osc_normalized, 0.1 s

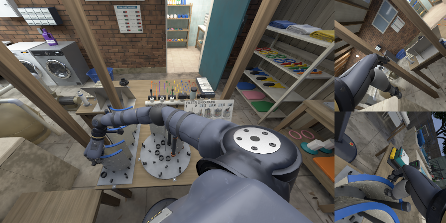R 534 75 970, 18 19 -97, -73 69 0, 15, tips 15 30 125, 24 61 126, 6 61 126, -10 40 66, -21 39 59. L 750 289 1282, 50 -4 -87, -75 49 -45, 96, tips 15 12 123, 21 -106 124, 4 -106 125, -13 -107 122, -28 -104 102. Base. Head -40 46. Camera 112 -51 1591, 53 -45 -72, -64 -77 0

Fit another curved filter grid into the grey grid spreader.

[0.001, 0.002, -0.008, 0.000, 0.000, 0.000, 1.00, 0.000, 0.015, 0.000, 0.000, -0.012, 0.000, 0.000, -0.013, 0.000, 0.000, 0.000, 0.000, 0.000, 0.000, 0.000, 0.000, 0.000, 0.000, 0.000, 0.000, 0.000, -1.00, 0.000, 0.000, 0.000, 0.000, 0.000, 0.000, 0.000, 0.000, 0.000, 0.000, 0.000, 0.000, 0.000, 0.000, 0.000, 0.000, 0.000, 0.000, 0.000, 0.000]
